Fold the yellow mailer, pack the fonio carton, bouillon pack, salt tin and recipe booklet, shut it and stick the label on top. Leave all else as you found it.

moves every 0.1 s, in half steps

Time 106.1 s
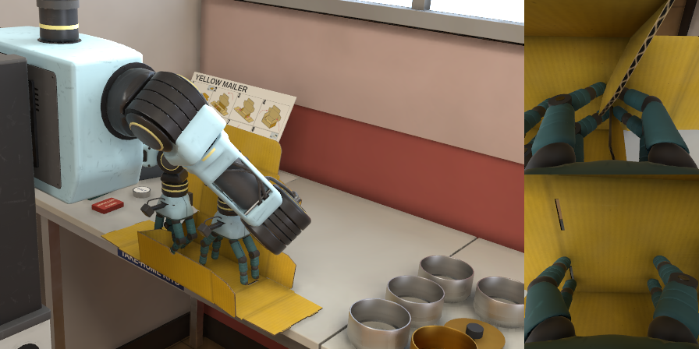C520 R492679588500600500425500566109t518438631i519563631m481561631r481439631e512618515 L460680609500600500427500568000t518502626i519487628m481494625r481508627e384618621

R484474461500506500500t500501500 L508518490t502493496i500510496m500513493
R488484468t500501500 L507518492t502487496i499508497
L506518494t501489499i499508497
R496498492 Lt499495499
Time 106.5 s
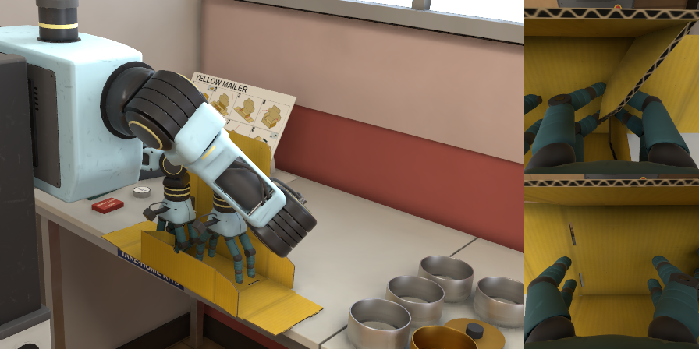C520 R490676583500600501427500568107t518439631i519562631m481561631r481439631e514617511 L461681608500600500427500569000t519501627i519486628m481494626r481509627e386619620

L503516497t498492497
Lt498489494
Lt499485492
Lt500483490
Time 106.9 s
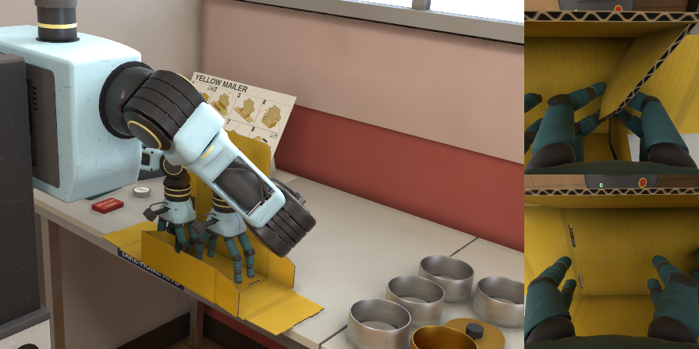C520 R489676583500600500427500568107t518439631i519562631m481561631r481439631e514617511 L461682608500600499427500569000t517501627i519486628m481494625r481509627e386619620

Lt501483489
Lt502482488
R503500499
R504502499
hold
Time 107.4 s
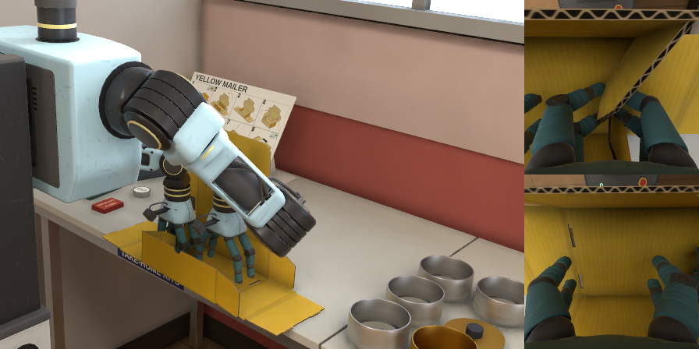C520 R490676583500600500427500568107t518439631i519562631m481561631r481439631e514617511 L461682608500600499427501569000t518500627i519485627m481494626r481509627e386619620

hold
hold
R538500471509500510500t500505500i500494500m500495500r500505500 L503516499
R573498443518500521500t500512500i500487500m500488500r500512500 L503520499
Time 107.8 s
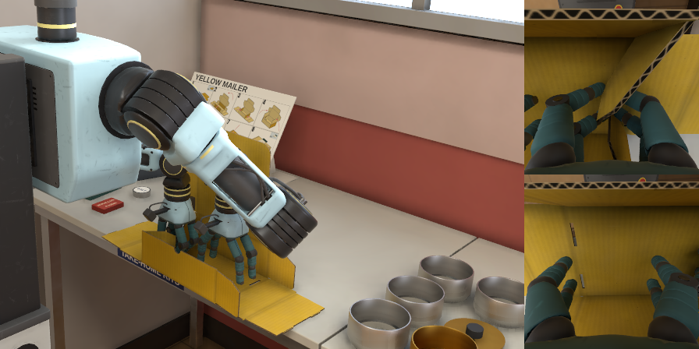C520 R492676582498600502427497568101t518442631i519559631m481559631r481441631e515617510 L461682608500600499427501569000t518499627i519485627m481494626r481508627e386619620

R603498417526500528500t500512500i500487500m500488500r500512500
R614496411529500531500t500512500i500488500m500488500r500511500 L503520497
R616496409529500531500t500512500i500488500m500488500r500511500
R617496414529500531500t500506500i500496500m500495500r500505500
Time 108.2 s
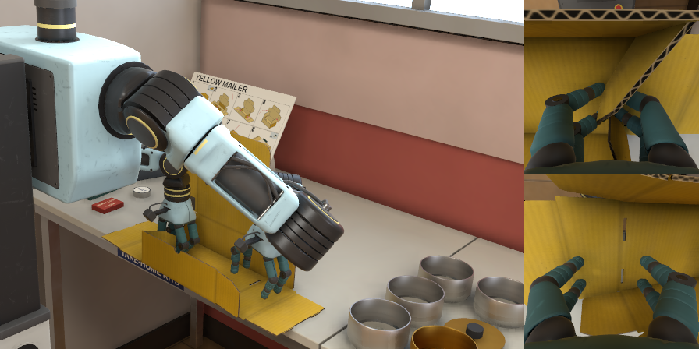C520 R509675568481596518430474566070t518458631i519544631m481544631r481455631e522609486 L461682608500600499427501569000t518499627i519485627m481494626r481509627e386619620

R621496421528500529500t500506500i500489500m500490500r500510500
R625496434527502526500i500495500m500496500r500504500
R629498465521502520500m500496500r500504500
R626498502t500509499i500489499m500489499r500511499
